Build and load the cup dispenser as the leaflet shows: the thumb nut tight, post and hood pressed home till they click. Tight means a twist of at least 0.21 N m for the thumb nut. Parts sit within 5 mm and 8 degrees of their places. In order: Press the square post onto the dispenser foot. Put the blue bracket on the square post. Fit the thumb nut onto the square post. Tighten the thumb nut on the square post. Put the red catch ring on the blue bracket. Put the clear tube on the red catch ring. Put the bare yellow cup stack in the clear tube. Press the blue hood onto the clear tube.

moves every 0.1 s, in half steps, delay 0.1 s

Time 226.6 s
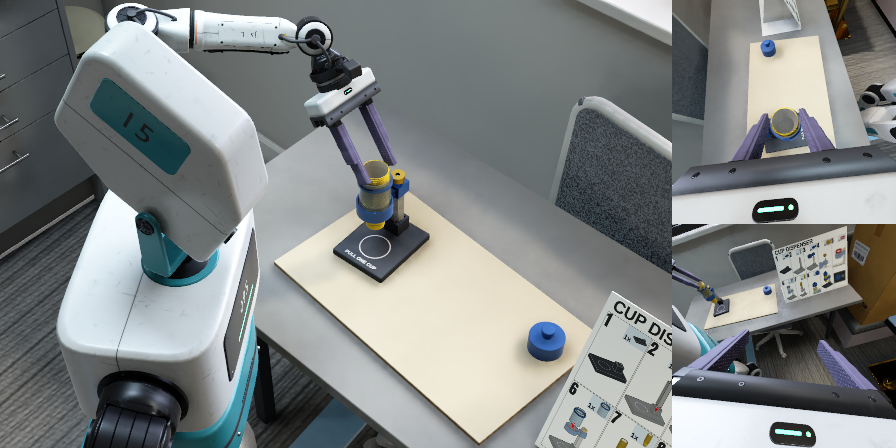C547 R480810417556562554546531417128e411835368 L511843601540583461430500429071e410777617

L498486502e498506500
L498464504
L515470491500504500500
L546504465500506500500
L571532448500508502500
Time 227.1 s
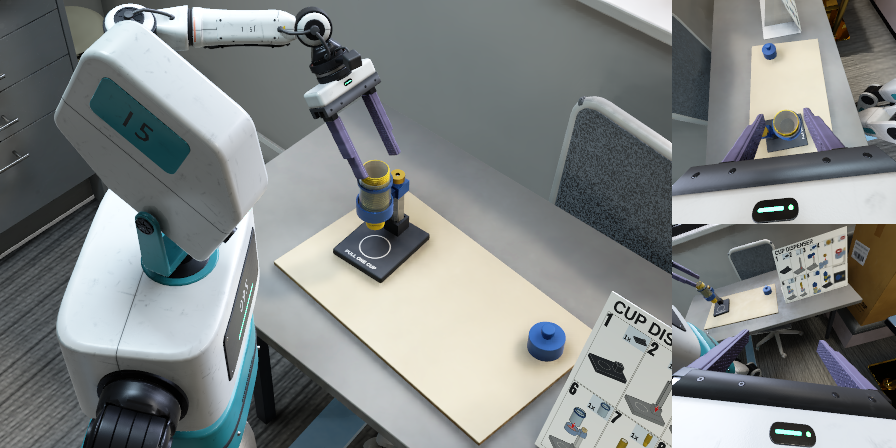C547 R480810416557562554546531417128e411835368 L513838599540583460428501430071e414778619

L577540441500508500500
L575540441500506500500
L573538442500506500500
L575540441500508498500
L575540443500508498500
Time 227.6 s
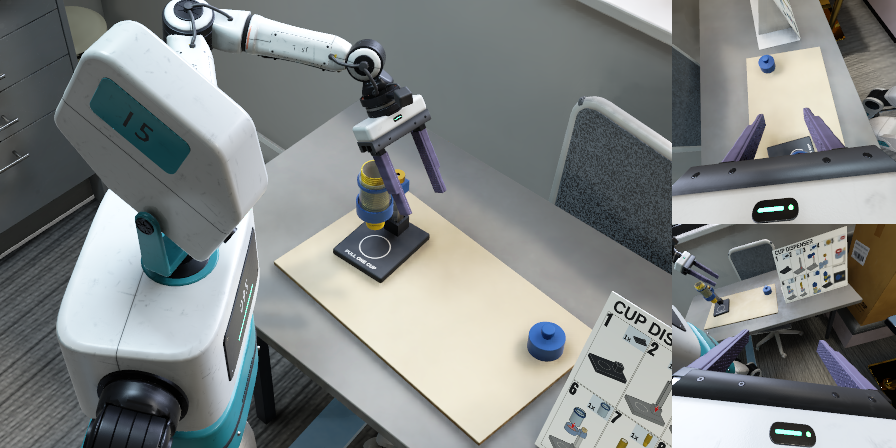C547 R480810416556562554546531417128e411835368 L534849583535583457423499436071e440783627

L575540443502506500500
L573540442502506500500
L575540441500506498500
L575540443500506498500
L575538443502508500500
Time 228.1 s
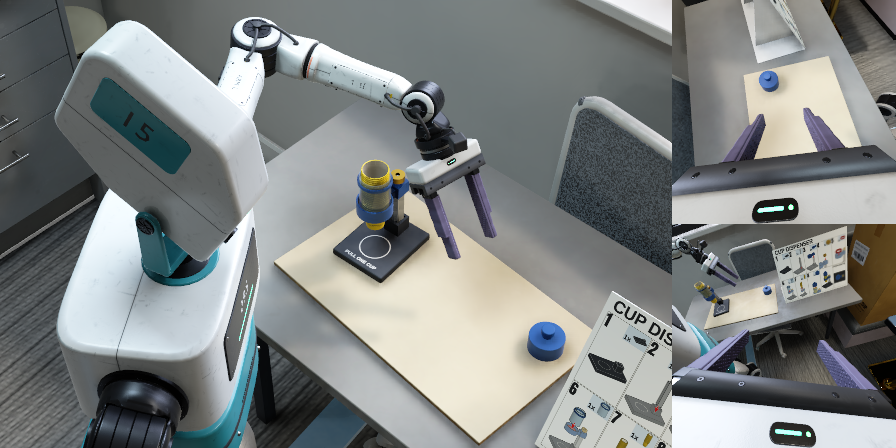C547 R480810417556562554546531417128e411835368 L557862566532583454419499442071e466797625

L575538443502508500500e590542463
L575540443502506498500
L575540443502506498500
L565536450500506500500
L552526463500504498500
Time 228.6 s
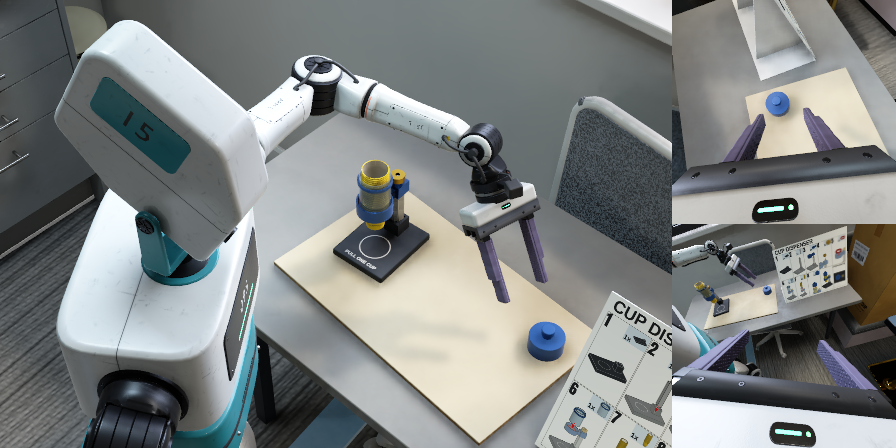C547 R481810416556563554546531417128e411835368 L577873550528584453414499448071e490808612

L533516478502502498500
L513506491
hold
hold
hold
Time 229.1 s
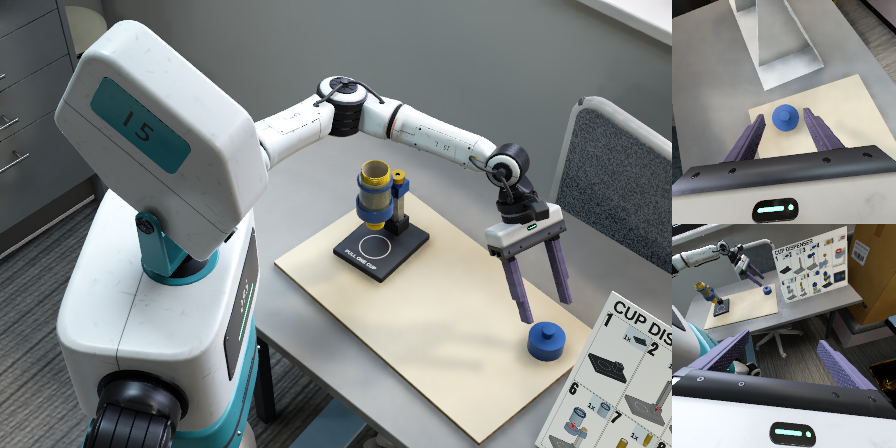C547 R480810417556563554546531417128e411835368 L581875547528584453414500449071e494810608

L504516496500500500483
L507532490
L509538485
L509536487
L505534488
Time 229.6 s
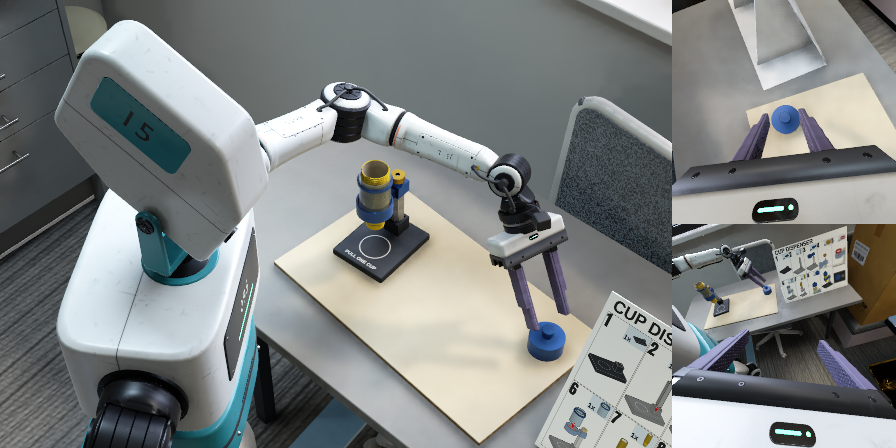C547 R481810417556562554546531417128e411835368 L583881545528584453414500449054e496813605

L505528490
L504516494
hold
hold
L500500498500500500460
L500500500500500500460
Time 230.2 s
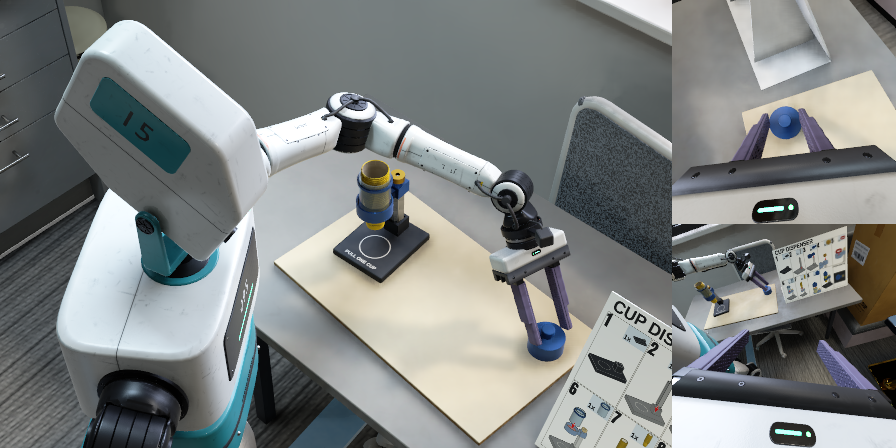C547 R480810417556562554546531417128e411835368 L584886543528584453414500449054e497815603

L500500500500500500460
hold
hold
L500500500500500500460
hold
hold
